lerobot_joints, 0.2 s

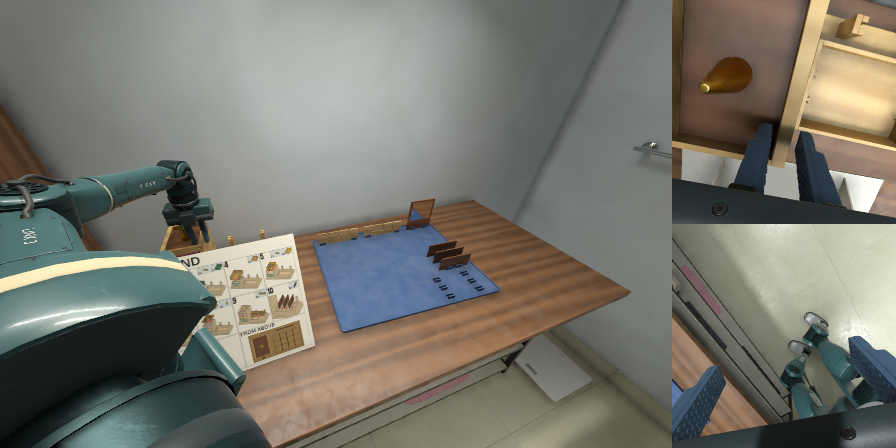R joints -19 130 36 113 -52 85 90, 370 -278 420, -1 -1 -100, -76 -65 1, 110. L joints 89 95 -102 60 -85 77 -155, 277 732 185, 1 3 -100, 86 -51 -1, 22. Torso joints 457. Base. Head 40 34. Camera 97 57 624, 63 53 -56, 64 -77 0
{"right_j1.pos": -19.0, "right_j2.pos": 129.8, "right_j3.pos": 35.7, "right_j4.pos": 113.3, "right_j5.pos": -51.6, "right_j6.pos": 85.2, "right_j7.pos": 90.3, "right_grip.pos": 100, "left_j1.pos": 89.1, "left_j2.pos": 94.7, "left_j3.pos": -101.9, "left_j4.pos": 60.3, "left_j5.pos": -84.9, "left_j6.pos": 77.3, "left_j7.pos": -155.1, "left_grip.pos": 20, "t1.pos": 457.2, "forward.pos": 0.0, "left.pos": 0.0, "turn_left.pos": 0.0, "pan.pos": 40.0, "tilt.pos": 34.0}

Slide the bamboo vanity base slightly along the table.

{"right_j1.pos": -19.1, "right_j2.pos": 129.8, "right_j3.pos": 35.7, "right_j4.pos": 113.2, "right_j5.pos": -51.6, "right_j6.pos": 85.2, "right_j7.pos": 90.3, "right_grip.pos": 100, "left_j1.pos": 90.5, "left_j2.pos": 95.2, "left_j3.pos": -97.8, "left_j4.pos": 62.4, "left_j5.pos": -88.2, "left_j6.pos": 82.0, "left_j7.pos": -148.2, "left_grip.pos": 20, "t1.pos": 457.2, "forward.pos": 0.2, "left.pos": -0.1, "turn_left.pos": 0.0, "pan.pos": 40.1, "tilt.pos": 34.0}
